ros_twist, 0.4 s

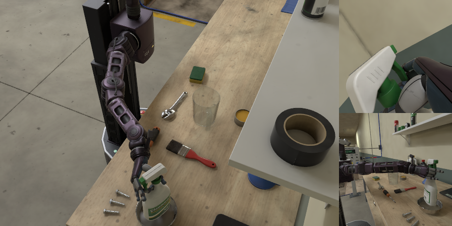R 547 -752 247, 92 -31 -25, -29 -95 10, 49, tips 11 0 104, 18 88 105, 4 35 88, -9 34 90, -23 86 87. Camera 822 -1199 1187, -29 60 -75, 90 44 -1

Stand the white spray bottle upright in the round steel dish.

twist: {linear: {x: 0.001, y: -0.003, z: -0.058}, angular: {x: 0.00, y: -0.01, z: 0.00}}
gripper: {position: 0.034}
thumb: {thumb_x: 0.000, thumb_y: 0.000, thumb_z: 0.000}
index: {index_x: 0.000, index_y: 0.000, index_z: 0.000}
middle: {middle_x: 0.000, middle_y: 0.000, middle_z: 0.000}
ring: {ring_x: 0.000, ring_y: 0.000, ring_z: 0.000}
little: {little_x: 0.000, little_y: 0.000, little_z: 0.000}
